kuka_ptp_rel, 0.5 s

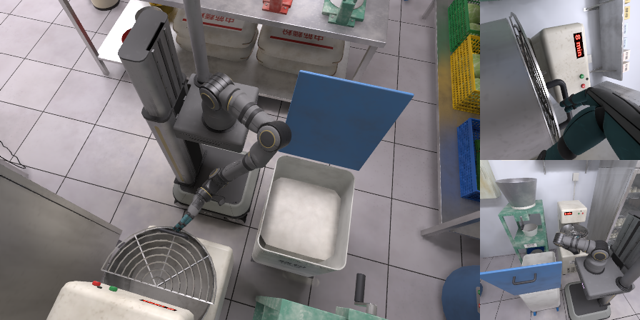R joints 26 81 -35 125 67 -60 9, 28 -418 758, -54 -60 -59, 0 -70 71, 81, tips 12 -10 103, 18 89 104, 4 90 105. Torso joints 509. Camera 295 -597 1840, -10 41 -91, 97 26 1

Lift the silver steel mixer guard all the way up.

PTP_REL {A1 -0.37, A2 -9.20, A3 -7.81, A4 4.83, A5 -12.18, A6 7.30, A7 0.20}
